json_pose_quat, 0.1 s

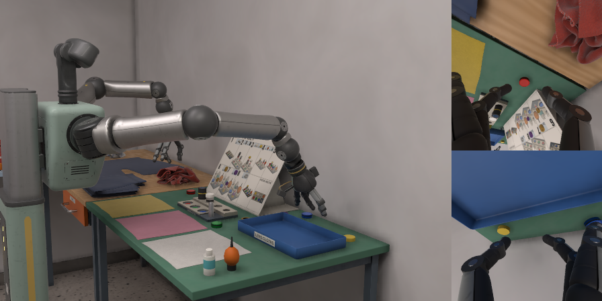R 725 -512 91, 47 -10 -87, 19 98 -1, 54, tips 0 -37 145, 23 99 132, 0 35 147, -23 103 129. L 573 277 146, 10 -20 -97, 91 42 1, 51, tips 0 35 145, 23 -102 129, 0 -34 147, -23 -102 129. Base. Camera -375 -1784 566, 50 85 -17, 86 -51 0
{"right": {"position": [0.725, -0.512, 0.091], "rotation": [0.249, 0.091, 0.964, -0.031], "gripper": 0.054, "thumb": [0.000, -0.037, 0.145], "index": [0.023, 0.099, 0.132], "middle": [0.000, 0.035, 0.147], "ring": [-0.023, 0.103, 0.129]}, "left": {"position": [0.573, 0.277, 0.146], "rotation": [0.097, 0.536, 0.837, -0.058], "gripper": 0.051, "thumb": [0.000, 0.035, 0.145], "index": [0.023, -0.102, 0.129], "middle": [0.000, -0.034, 0.147], "ring": [-0.023, -0.102, 0.129]}, "base": [0.000, 0.000, 0.000]}

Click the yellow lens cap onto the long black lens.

{"right": {"position": [0.741, -0.548, 0.085], "rotation": [0.262, 0.137, 0.954, -0.043], "gripper": 0.055, "index": [0.023, 0.102, 0.129]}, "left": {"gripper": 0.052, "thumb": [0.000, 0.036, 0.145], "middle": [0.000, -0.033, 0.147]}}
